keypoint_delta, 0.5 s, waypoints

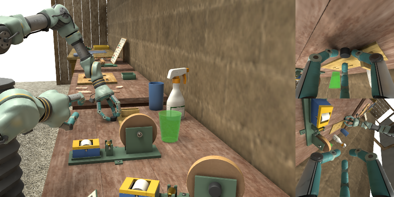R -209 218 829, 27 21 94, -12 -96 25, 27, tips 0 -21 146, 19 11 147, -19 11 146. L -158 396 1346, 42 87 -28, 12 25 96, 39, tips 0 28 146, 24 -14 146, -23 -13 146. Base. Camera 420, 0 23 97, 100 0 0

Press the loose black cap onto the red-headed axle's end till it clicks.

R500500500501505499500496501t500499500i500500500m500500500 L500500500498495479504506522t500488500i491506500m511506501 B500500500
